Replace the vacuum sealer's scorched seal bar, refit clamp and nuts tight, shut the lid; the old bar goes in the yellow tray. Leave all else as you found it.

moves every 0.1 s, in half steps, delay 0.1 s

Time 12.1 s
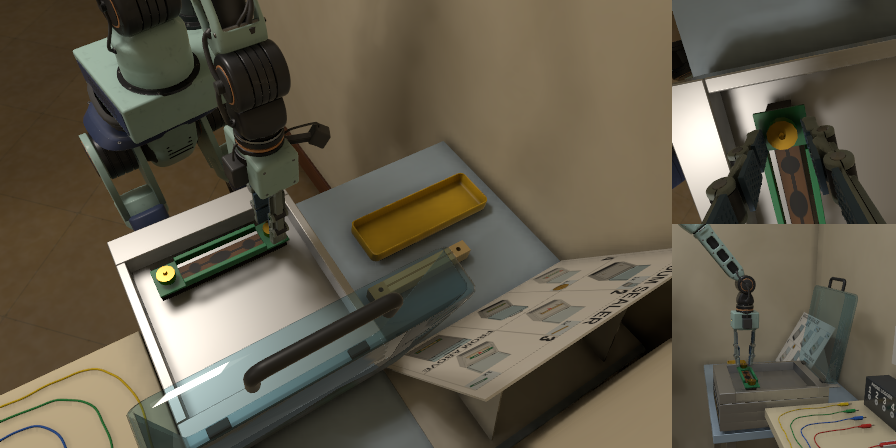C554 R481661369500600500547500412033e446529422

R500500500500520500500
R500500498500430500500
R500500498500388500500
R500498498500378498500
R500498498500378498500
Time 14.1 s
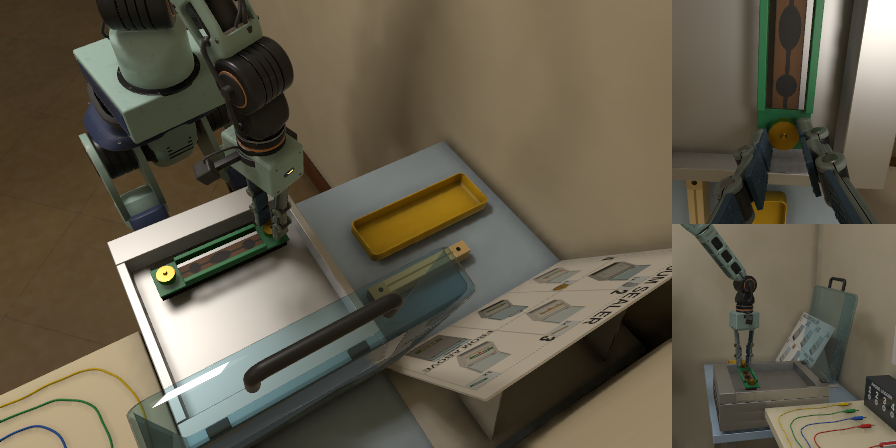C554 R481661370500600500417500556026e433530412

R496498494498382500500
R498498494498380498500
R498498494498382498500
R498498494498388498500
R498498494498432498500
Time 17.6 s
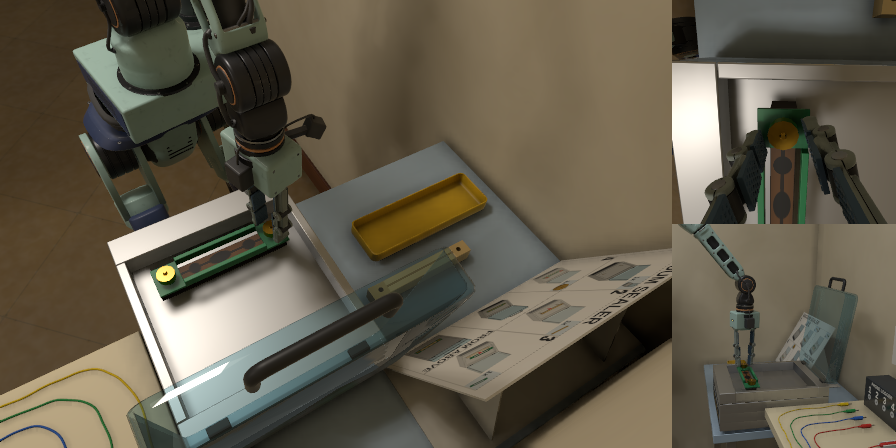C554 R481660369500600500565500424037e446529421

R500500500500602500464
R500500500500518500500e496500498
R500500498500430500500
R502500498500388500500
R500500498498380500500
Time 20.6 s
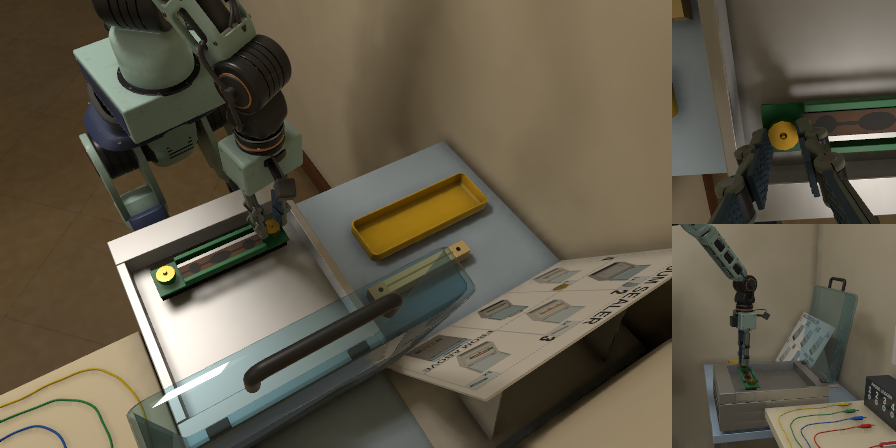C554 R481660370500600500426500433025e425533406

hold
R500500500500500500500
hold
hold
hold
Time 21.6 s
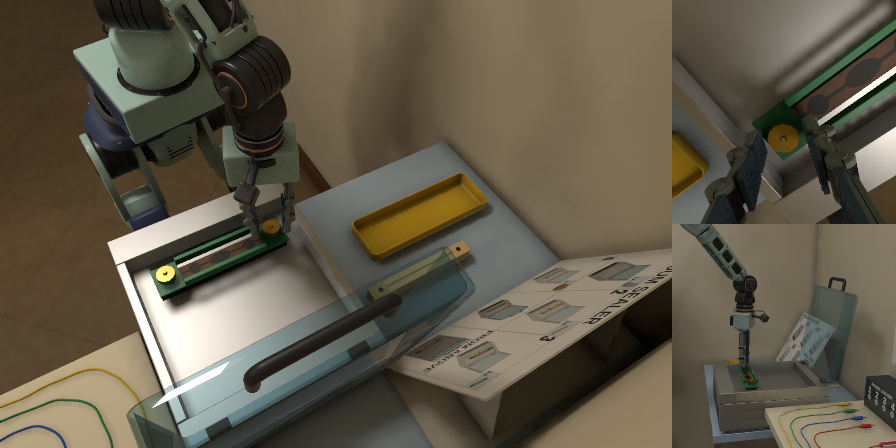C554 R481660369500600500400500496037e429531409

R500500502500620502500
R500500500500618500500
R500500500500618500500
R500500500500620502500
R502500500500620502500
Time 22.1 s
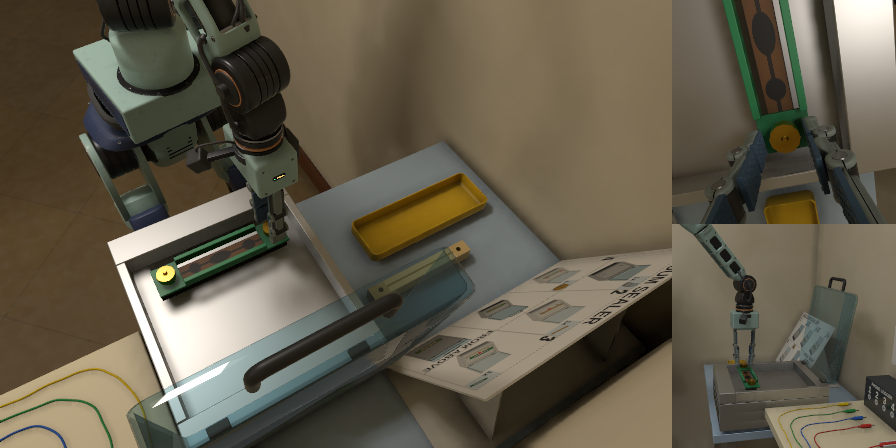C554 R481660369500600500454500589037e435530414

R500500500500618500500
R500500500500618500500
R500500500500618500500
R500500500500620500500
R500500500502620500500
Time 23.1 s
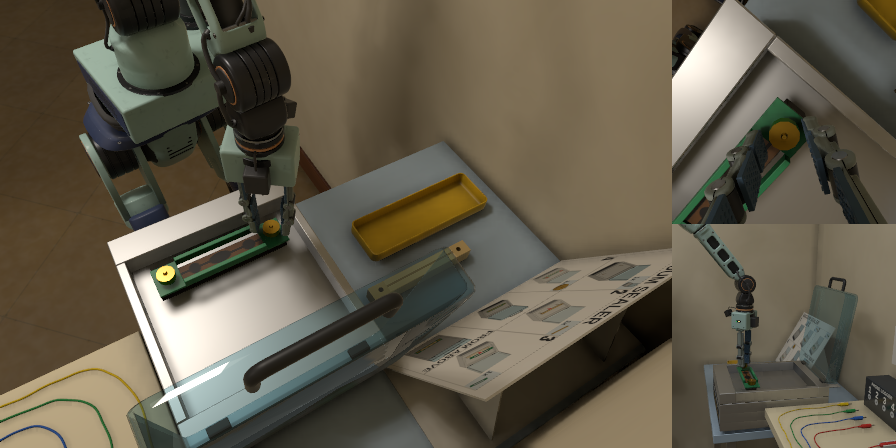C554 R481660369500600500598500482037e443529420

R500500500500620500500
R500500500500620502496
R500500500500620502500
R500500500500602500465
R500500500500520500500
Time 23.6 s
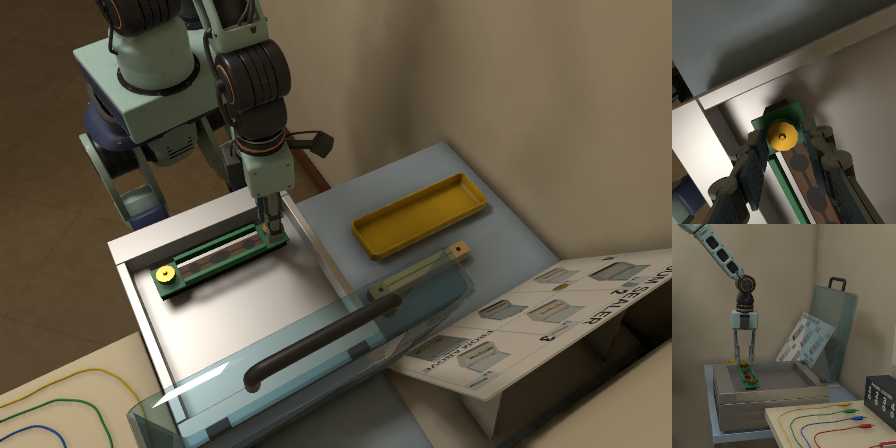C554 R481660369500600500528500404031e447529423

R502500498500430500500
R502500498500388500500
R500500498500380498500e479498486
R500500500500380498500
R500500500500380498500
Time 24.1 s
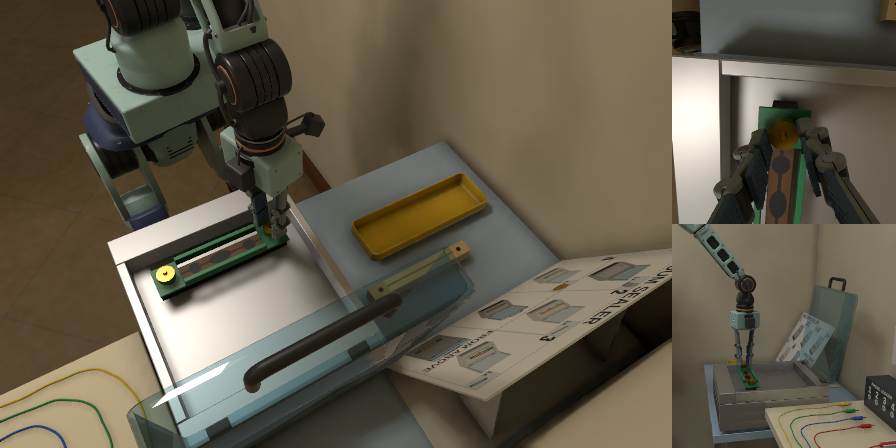C554 R481660369500600500584500445026e445529421

R500500500500380498500
R500500500500380498500
R498500500500382498500
R498500500500382498500
R498500500502380498500
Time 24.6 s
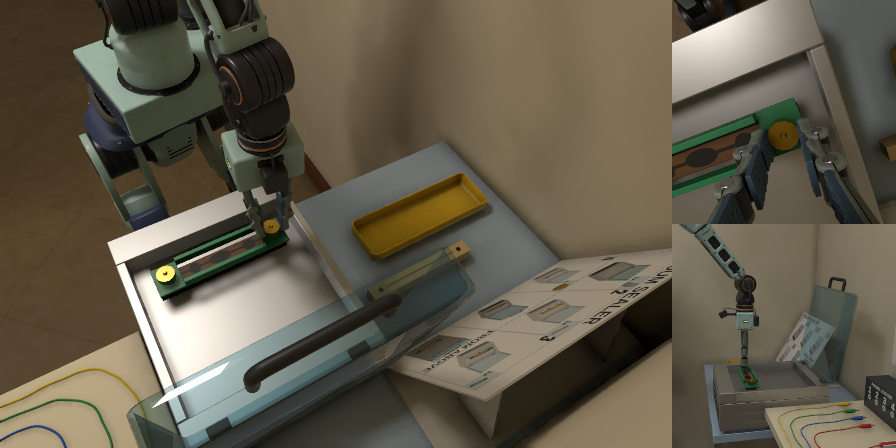C554 R481660369499600499586501551026e442529418

R496500500502380498500
R496500500502382498500
R496500498500380498500
R496500498500382500500
R496500498500380500500
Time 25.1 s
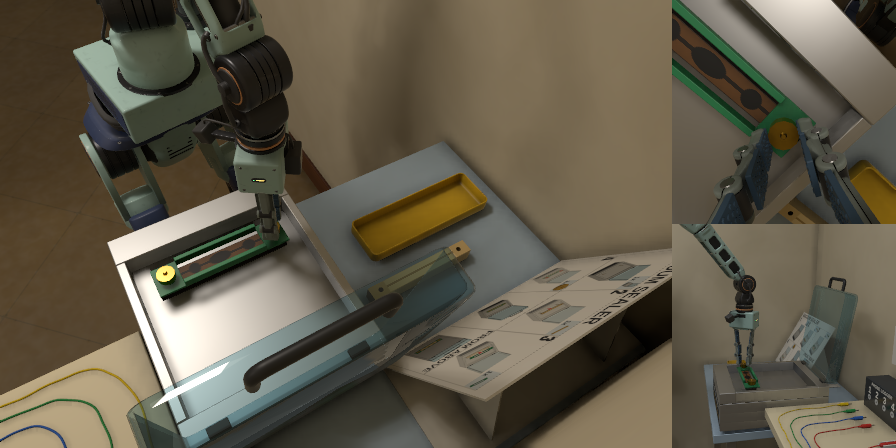C554 R481660370501600500491501600026e438529416

R496498496500382500500
R496498496500382500500
R496498496500382500500e478506480
R496498496500382500500
R496498494498382500500
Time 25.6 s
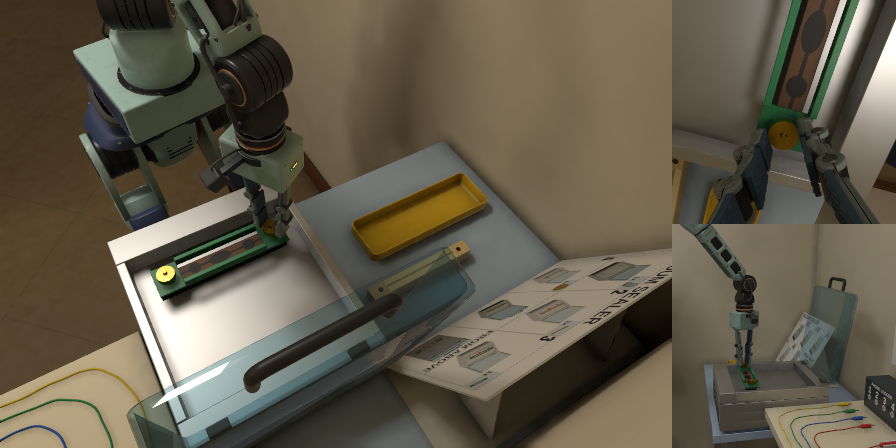C554 R481660370500600500407500536026e433530412

R496498494498382500500
R498498494498382498500
R498498494500390498500
R498498494500430498500
R500498494500474498500
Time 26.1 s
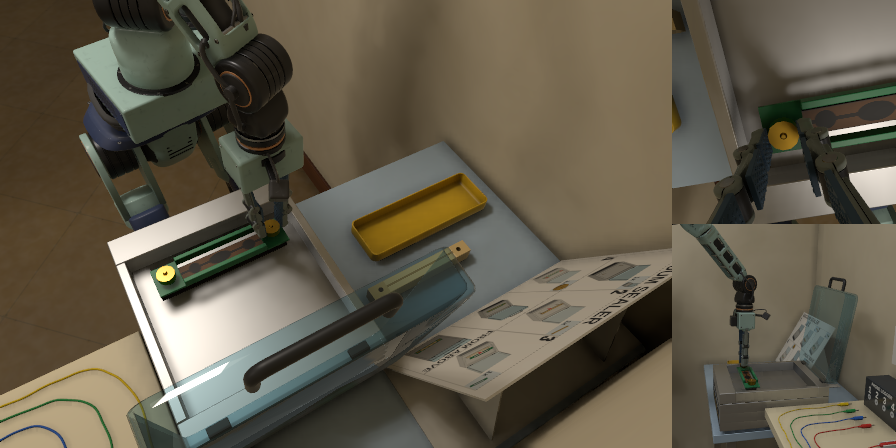C554 R481660370499600500422500437026e427532407

hold
hold
R500500500500500500500
hold
hold
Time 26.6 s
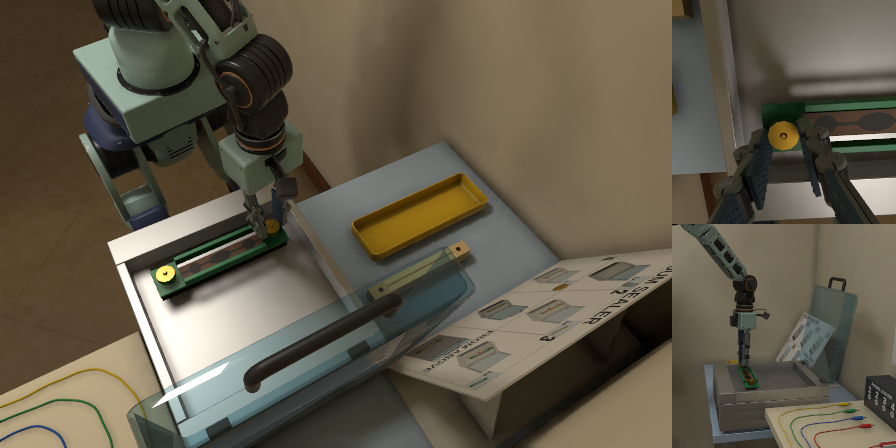C554 R481660370499600500426500432026e426533406

hold
R500500496498554500510
R500498496498602500500
R500498496500620500500
R500500498500622500500
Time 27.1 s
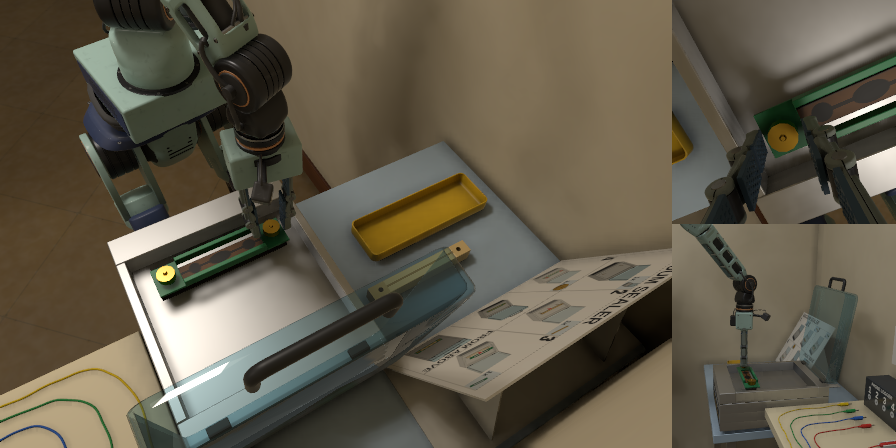C554 R481660369500600500403500474037e428532408

R500500500500620500500
R500500502500618502500
R500500500500618502500
R500500498500618500500
R500500500500618500500
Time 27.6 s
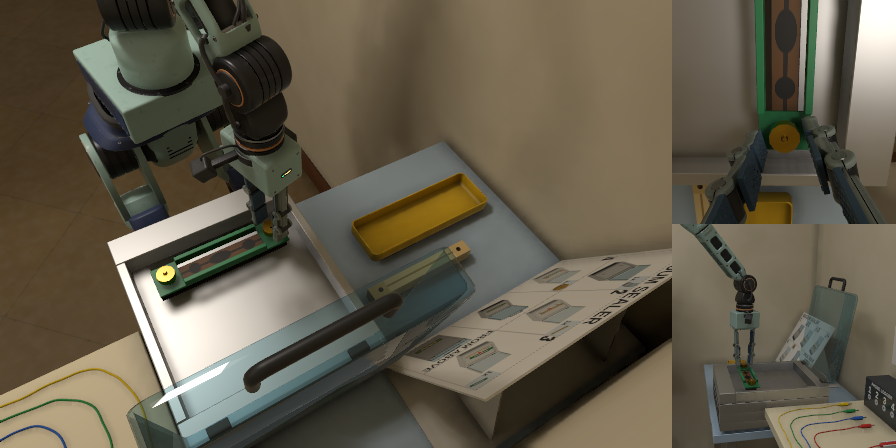C554 R481660369500600500435500576037e434530413

R500500502500618502500
R500500500500620502500
R500500500500620500500
R500500500500618500500
R500500500500618502500
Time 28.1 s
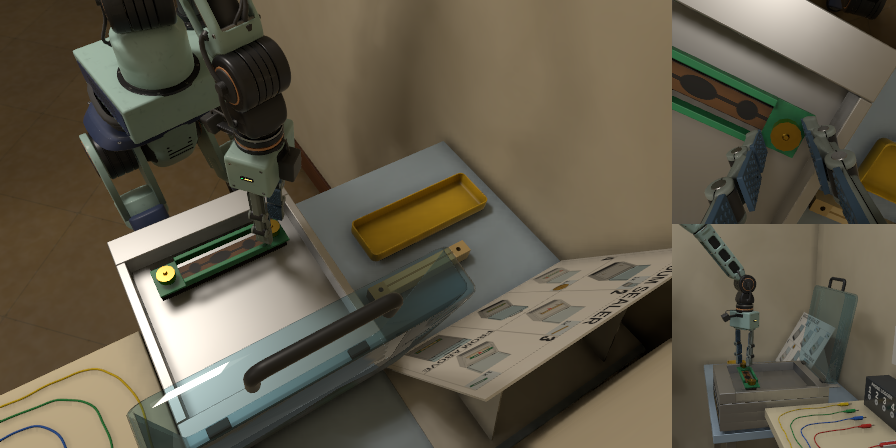C554 R481660369500600500540500592037e439529417

R500500500500618502500
R500500500500620500500
R500500500500620500500
R500500500500618500500
R500500500500618500500
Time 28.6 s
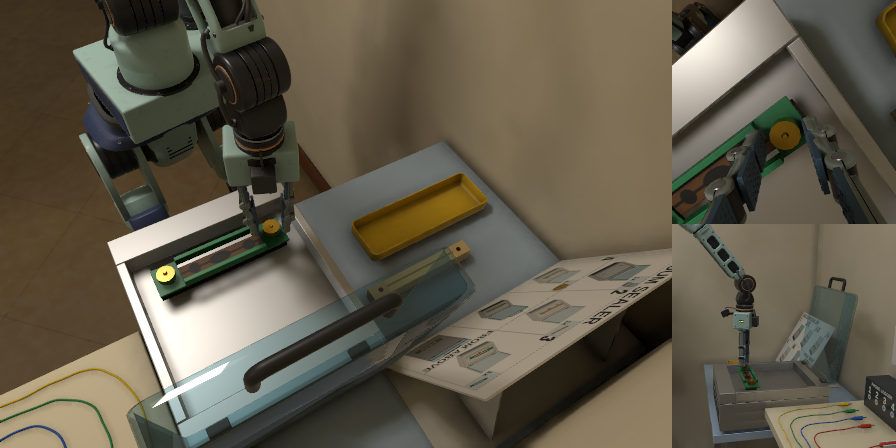C554 R481660369500600500600500504037e443529420

R500500500500618500500
R500500500500618502500
R500500500500620502496
R500500500500618500500
R500500500500602500464
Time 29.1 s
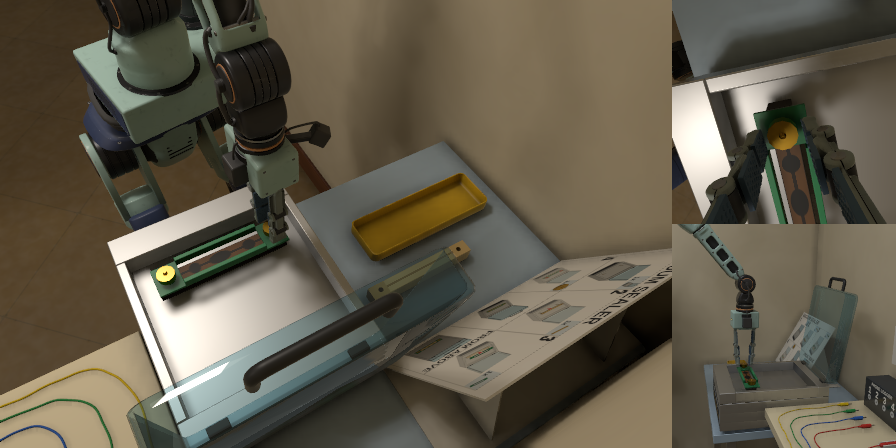C554 R481660369500600500547500412033e446529422

R500500500500520500500
R502500500500430500500
R502500498500388498500
R502500498500380498500
R502500500500380498500
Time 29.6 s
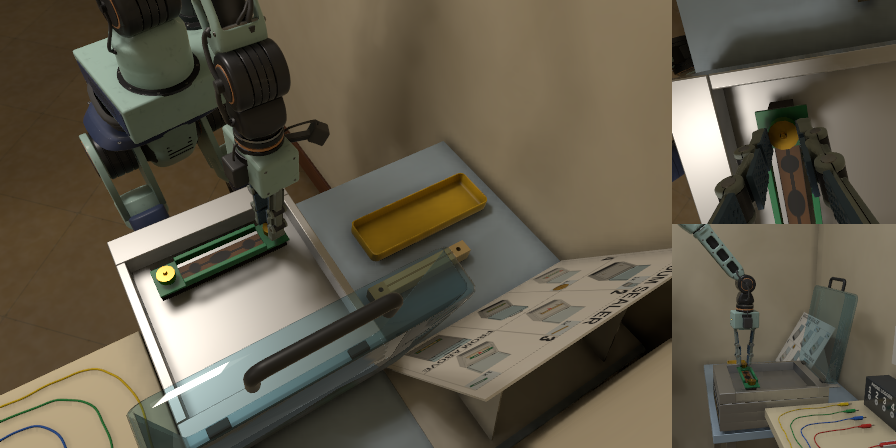C554 R481660369500600500569500428025e446529422

R500500500500380498500e481500486
R500500500500380498500
R500500500500380498500
R498500500500382498500
R498500500500382498500
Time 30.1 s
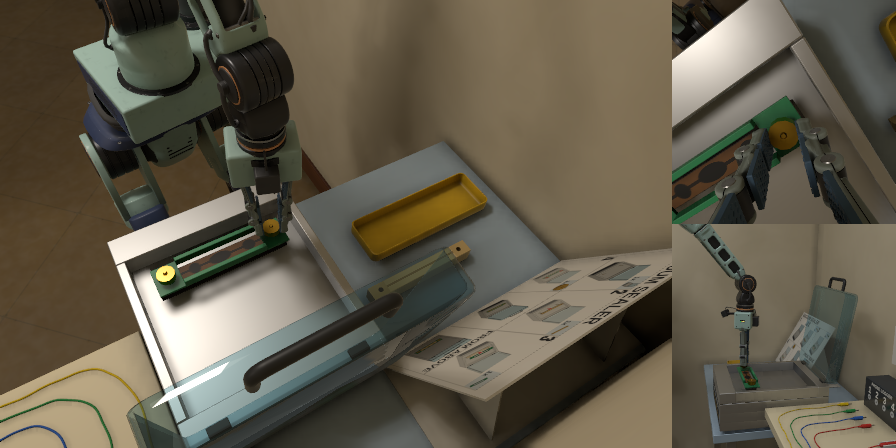C554 R481660369499600500595501531025e442529419

R498500500500380498500
R496500500500382498500
R496500500502382498500
R496500498502380500500
R496500498500382500500
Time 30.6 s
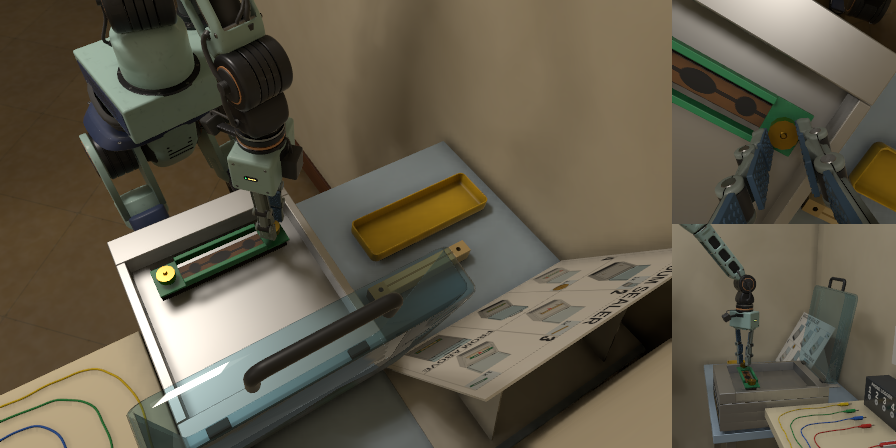C554 R481660369500600500513500599025e439529417

R494500498500382500500
R494500496500382500500
R494500496500380500500
R496500496500380500500e478504480
R496500494500380500500
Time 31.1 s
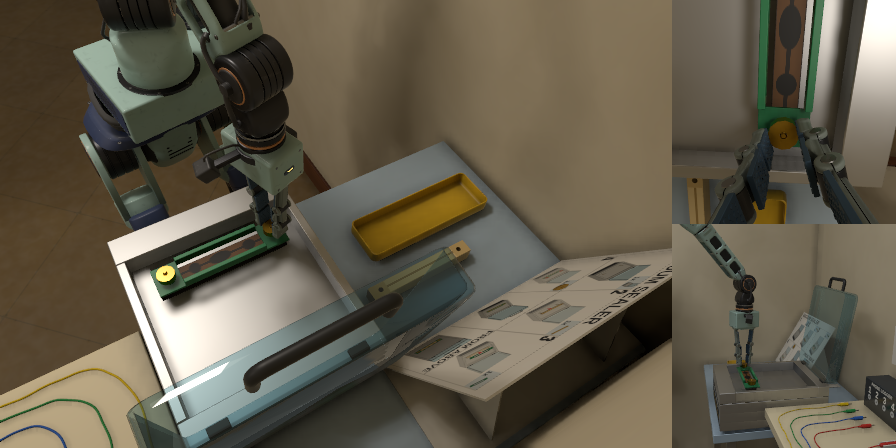C554 R481660370500600500417500555025e435530414

R496500494500382498500
R498498494498382498500
R498494494498382498500
R498492494498390500500
R500494494498430500500
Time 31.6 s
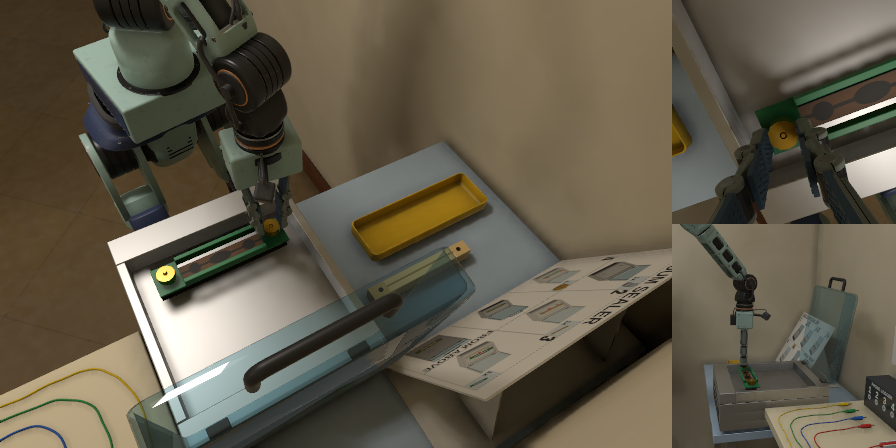C554 R481659370500600501413500450025e428531408

R500496496
hold
hold
R500476496
R500458496
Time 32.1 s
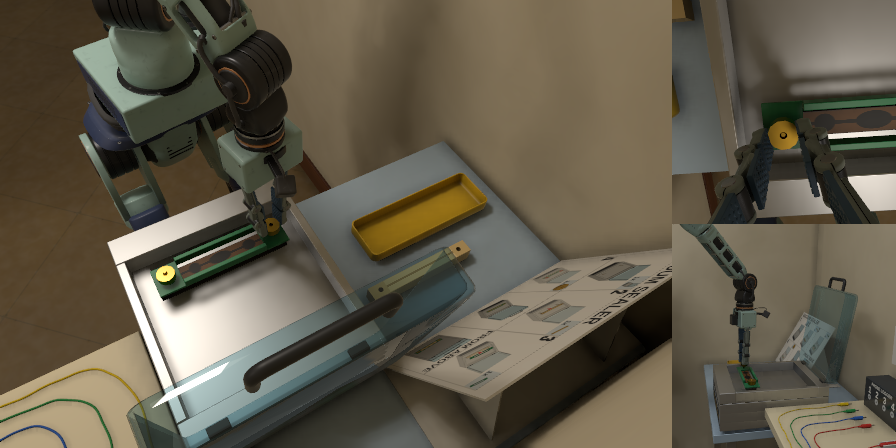C554 R481659370500600500425500433025e426532407

R503460492498510500500
R507480489500524500500
R518496471500552500500
R528506456500580500500
R532510448500596500500
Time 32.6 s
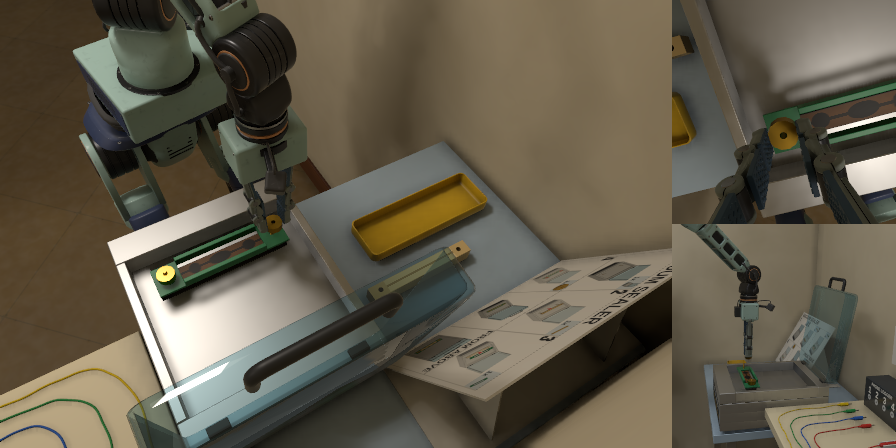C554 R483652365500600500410500457025e427530410

R532512450500598500500
R525516460498596500500
R519524469498592500500
R509532485498592500500
R502540494500598500500
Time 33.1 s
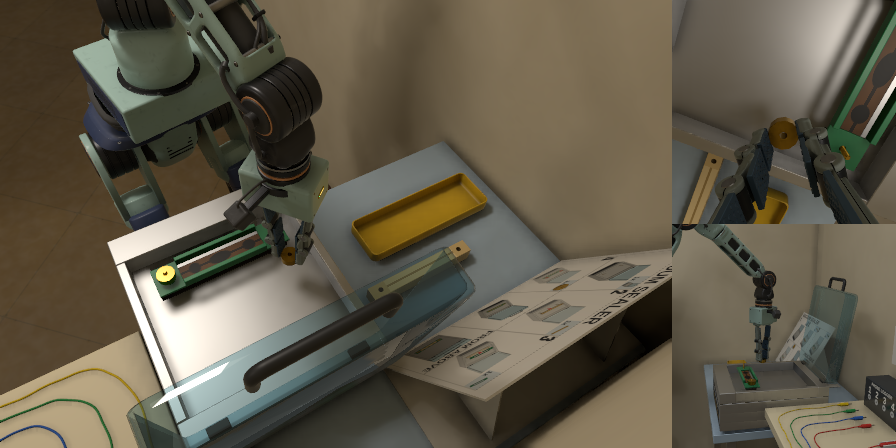C554 R490657354500600500410500543025e436536402

R500544500500598500500
R500542500500592502500
R500536500500568502500
R500528500498542500500
R500516502498520500500
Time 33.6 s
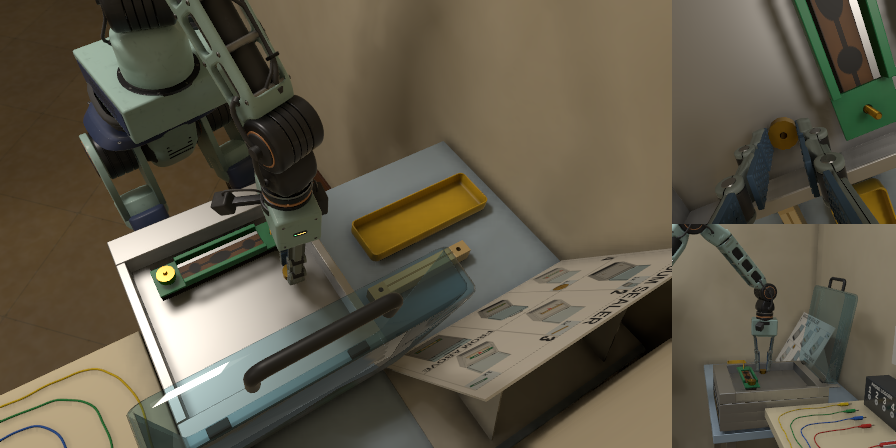C554 R490668353500600500465500594025e444539400

R500506502500506500515
R500502500
hold
hold
hold
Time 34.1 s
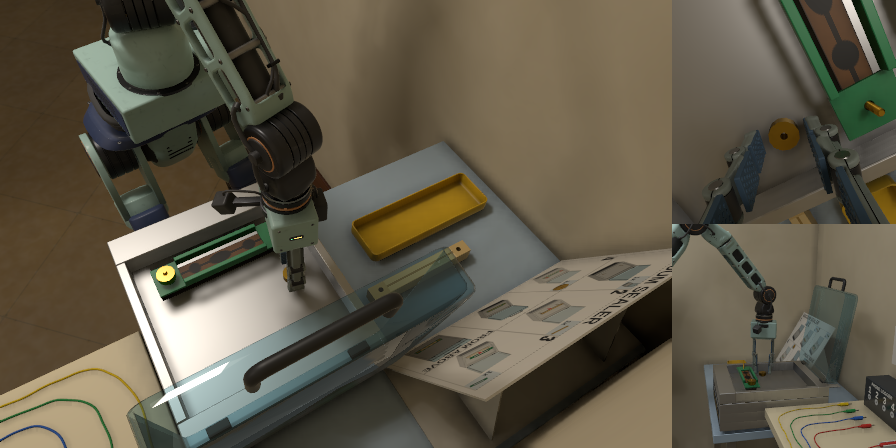C554 R490670354500600500471500596040e445539399

hold
R500476500
R500456500500506500500
R500452500500528500500
R500460500500554500500
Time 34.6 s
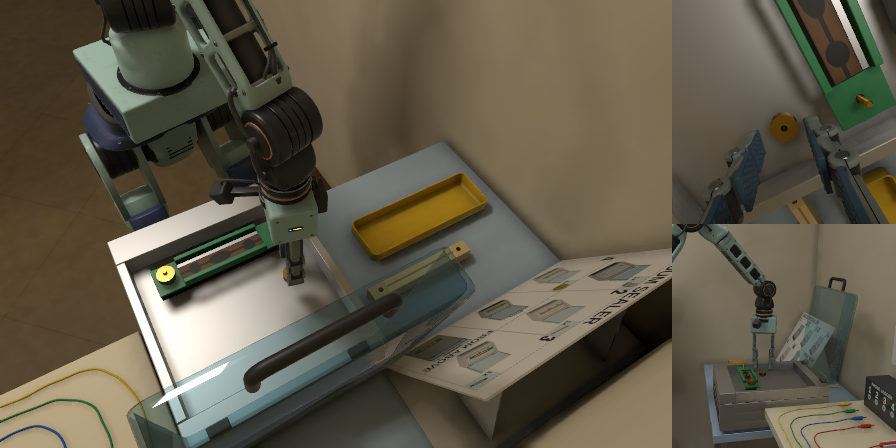C554 R490663354500600500475501597040e444537402

R500462500500576500500
R498462500502590500503
R488472499502592502500
R478484496500590502500
R468492495500596500500
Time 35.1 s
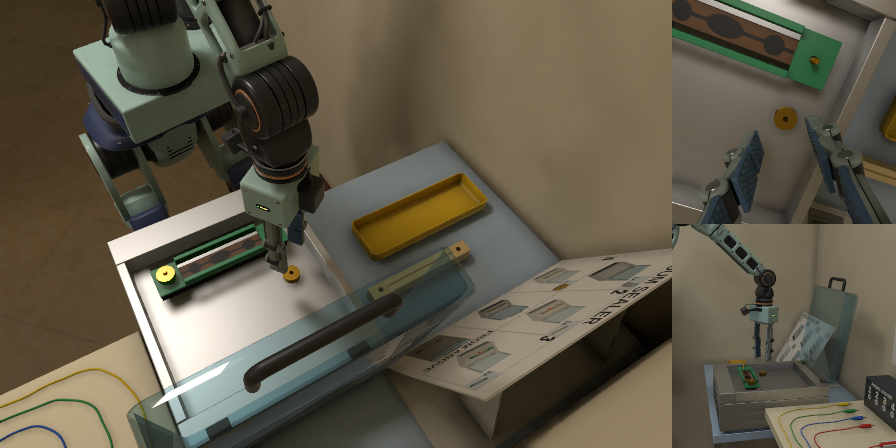C554 R488654354500600500548500588043e444533409

R460496493500602500500
R456500492502604502500
R458500493502606502500
R456500492500608500500
R456498492500608500500
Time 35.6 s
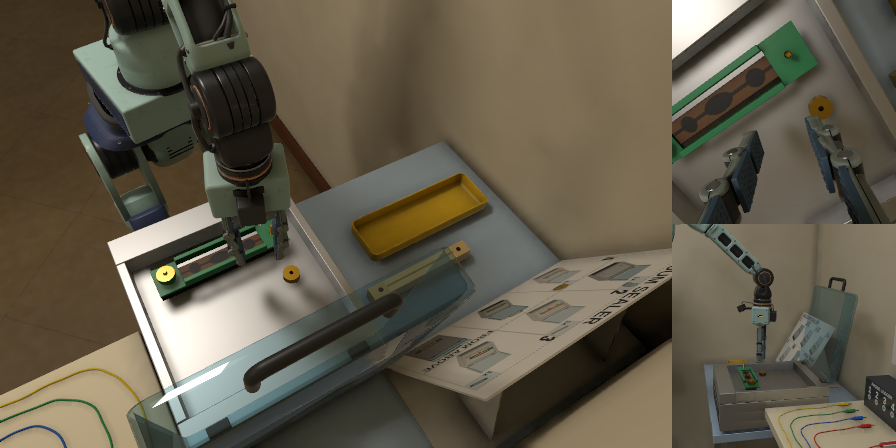C554 R478654352500600500599500510043e444532414

R456498492500608502500
R456500492500608502500
R456500492500608502500
R456498492500608500500
R456498492500606500500
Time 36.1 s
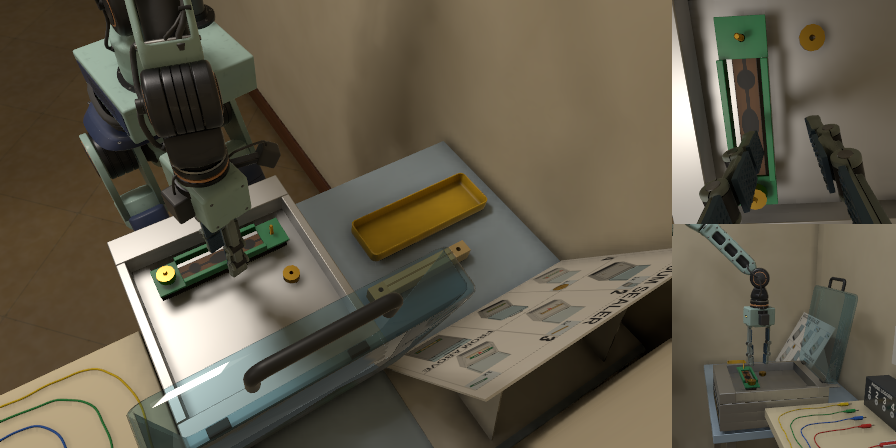C554 R465653350500600500560500420043e444530417

R456498494502606502500
R456498492502608502500
R456500492500608502500
R456500492500608502500e496500502
R456498492500606500500
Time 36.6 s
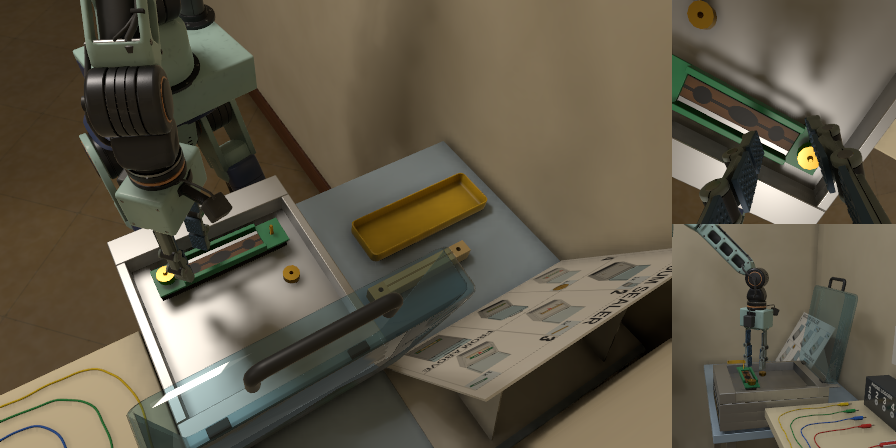C554 R453653348500600500465500406043e444530418

R456498492500602500500
R462498495500592502500
R472500496502570502500
R482500497500548500500
R490500497500526500500
